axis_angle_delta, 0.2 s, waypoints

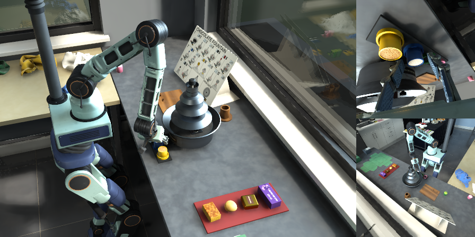R 301 -72 815, 33 52 -79, -84 54 1, 62. Base. Camera -76 -1336 1971, 28 74 -62, 94 -35 0

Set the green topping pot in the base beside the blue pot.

position: 0.0 0.0 0.0; rotation: -0.57 0.54 0.62 0.2
base: 0.0 0.0 0.0
